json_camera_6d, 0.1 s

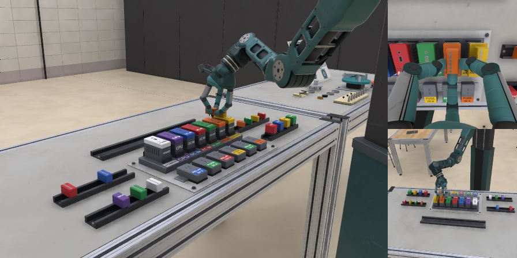R 72 -63 1250, -18 88 44, 93 1 36, 13, tips 0 -17 151, 15 9 151, -9 5 149. Base. Camera 1245, 2 -95 -31
{"arm": {"position": [0.072, -0.063, 1.250], "rotation": [-0.314, -0.476, 0.822, 0.932, 0.010, 0.361], "gripper": 0.013, "thumb": [0.000, -0.017, 0.151], "index": [0.015, 0.009, 0.151], "middle": [-0.009, 0.005, 0.149]}, "base": [0.000, 0.000, 0.000]}

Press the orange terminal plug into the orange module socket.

{"arm": {"position": [0.072, -0.061, 1.250], "rotation": [-0.313, -0.477, 0.821, 0.933, 0.009, 0.361], "gripper": 0.016, "thumb": [0.001, 0.011, 0.133], "index": [-0.017, -0.013, 0.124], "middle": [0.014, -0.008, 0.132]}, "base": [0.000, 0.000, 0.000]}
